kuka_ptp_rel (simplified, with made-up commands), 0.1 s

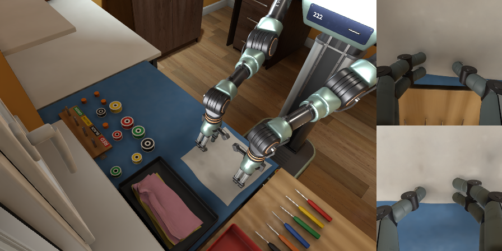R joints 45 -14 40 -10 -86 11, 619 -99 25, -1 0 -100, 100 -1 -1, 37, tips 0 -28 146, 12 26 146, -12 27 147. L joints 48 -14 34 -9 -83 11, 628 94 25, 0 0 -100, -100 0 0, 36, tips 0 27 146, 12 -26 147, -12 -26 147. Torso joints 705. Base. Camera 1108 242 837, -46 -44 -77, -73 68 5

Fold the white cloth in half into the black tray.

R: PTP_REL {A1 0.26, A2 0.00, A3 -0.77, A4 0.03, A5 0.50, A6 0.13}
R: GRIP(37.2)
L: PTP_REL {A1 0.38, A2 0.09, A3 -1.24, A4 0.11, A5 0.86, A6 0.11}
L: GRIP(36.7)
